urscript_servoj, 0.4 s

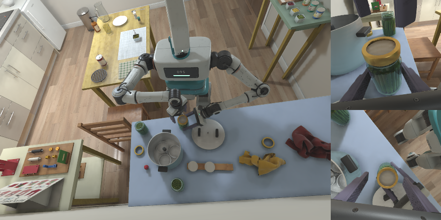R joints 101 16 -91 112 -77 89 -138, 332 -15 186, -3 -2 -100, -80 59 1, 94. L joints 22 54 -63 128 -128 27 -12, 334 -2 53, 27 -83 -49, -95 -31 0, 77. Torso joints 367. Base. Camera 784 147 1161, -44 -23 -87, -15 97 -19
servoj([1.7673, 0.2845, -1.5862, 1.9501, -1.3469, 1.5600, -2.4159]) # right
rq_move(68) # right
servoj([0.3787, 0.9349, -1.1062, 2.2371, -2.2253, 0.4633, -0.2129]) # left
rq_move(101) # left
set_torso([0.367])
set_base([0.000, 0.000, 0.0000])

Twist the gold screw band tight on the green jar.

servoj([1.7396, 0.2562, -1.6028, 1.9617, -1.4160, 1.5179, -2.4553]) # right
servoj([0.3794, 0.9376, -1.1057, 2.2398, -2.2235, 0.4635, -0.2123]) # left
rq_move(121) # left
set_base([0.000, 0.000, 0.0001])
